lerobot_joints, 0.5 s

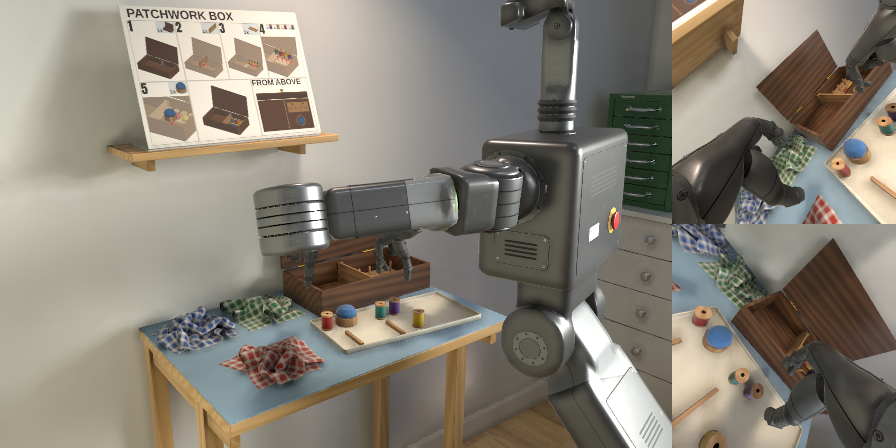R joints 73 25 -90 123 36 -106 93, 389 -60 116, -1 -14 -99, 100 -7 0, 63, tips 16 7 125, 20 91 128, 5 79 123, -10 40 66, -22 39 60. L joints 95 67 -110 122 46 -23 42, 462 177 172, 26 -22 -94, -73 60 -34, 73, tips 15 -2 125, 24 -90 126, 6 -91 125, -10 -40 66, -21 -39 60. Torso joints 320. Base. Camera -393 1082 604, 62 -74 -26, -77 -64 -2
{"right_j1.pos": 72.9, "right_j2.pos": 25.1, "right_j3.pos": -89.7, "right_j4.pos": 123.1, "right_j5.pos": 36.0, "right_j6.pos": -105.6, "right_j7.pos": 92.8, "right_grip.pos": 66, "right_thumb_x.pos": 16.1, "right_thumb_y.pos": 6.8, "right_thumb_z.pos": 125.0, "right_index_x.pos": 19.6, "right_index_y.pos": 91.2, "right_index_z.pos": 128.0, "right_middle_x.pos": 5.2, "right_middle_y.pos": 78.8, "right_middle_z.pos": 123.1, "right_ring_x.pos": -10.2, "right_ring_y.pos": 39.8, "right_ring_z.pos": 66.2, "right_little_x.pos": -21.7, "right_little_y.pos": 39.0, "right_little_z.pos": 59.9, "left_j1.pos": 94.9, "left_j2.pos": 67.5, "left_j3.pos": -110.4, "left_j4.pos": 121.6, "left_j5.pos": 46.2, "left_j6.pos": -22.9, "left_j7.pos": 42.3, "left_grip.pos": 76, "left_thumb_x.pos": 15.4, "left_thumb_y.pos": -2.4, "left_thumb_z.pos": 124.5, "left_index_x.pos": 23.8, "left_index_y.pos": -90.4, "left_index_z.pos": 125.7, "left_middle_x.pos": 6.4, "left_middle_y.pos": -90.9, "left_middle_z.pos": 125.3, "left_ring_x.pos": -9.8, "left_ring_y.pos": -40.0, "left_ring_z.pos": 66.0, "left_little_x.pos": -21.1, "left_little_y.pos": -38.7, "left_little_z.pos": 59.8, "t1.pos": 320.1, "forward.pos": 0.0, "left.pos": 0.0, "turn_left.pos": 0.0}

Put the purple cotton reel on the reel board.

{"right_j1.pos": 72.9, "right_j2.pos": 25.1, "right_j3.pos": -89.7, "right_j4.pos": 123.1, "right_j5.pos": 36.0, "right_j6.pos": -105.6, "right_j7.pos": 92.8, "right_grip.pos": 100, "right_thumb_x.pos": 14.8, "right_thumb_y.pos": -11.7, "right_thumb_z.pos": 123.0, "right_index_x.pos": 24.2, "right_index_y.pos": 104.5, "right_index_z.pos": 124.7, "right_middle_x.pos": 6.4, "right_middle_y.pos": 106.2, "right_middle_z.pos": 125.3, "right_ring_x.pos": -10.2, "right_ring_y.pos": 39.8, "right_ring_z.pos": 66.1, "right_little_x.pos": -21.2, "right_little_y.pos": 39.0, "right_little_z.pos": 59.9, "left_j1.pos": 94.8, "left_j2.pos": 67.5, "left_j3.pos": -110.4, "left_j4.pos": 121.6, "left_j5.pos": 46.2, "left_j6.pos": -22.9, "left_j7.pos": 42.3, "left_grip.pos": 76, "left_thumb_x.pos": 15.5, "left_thumb_y.pos": -2.5, "left_thumb_z.pos": 124.4, "left_index_x.pos": 23.7, "left_index_y.pos": -90.6, "left_index_z.pos": 125.7, "left_middle_x.pos": 6.4, "left_middle_y.pos": -91.3, "left_middle_z.pos": 125.3, "left_ring_x.pos": -9.8, "left_ring_y.pos": -39.9, "left_ring_z.pos": 66.0, "left_little_x.pos": -20.8, "left_little_y.pos": -38.7, "left_little_z.pos": 59.8, "t1.pos": 320.1, "forward.pos": 0.1, "left.pos": 0.0, "turn_left.pos": 0.0}
